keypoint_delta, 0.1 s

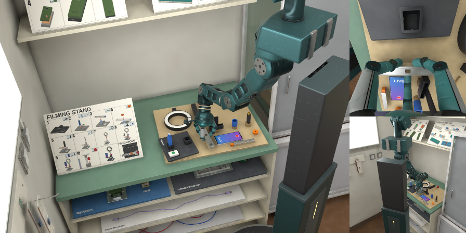R 56 1328 1445, -1 100 2, 23 -2 97, 31, tips 0 -22 150, 18 10 150, -25 14 152. Base. Camera 1375, -4 64 77, 100 7 0

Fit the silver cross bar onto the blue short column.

R487490505506500518488499492t500505498i491495496m516491493 B500500500
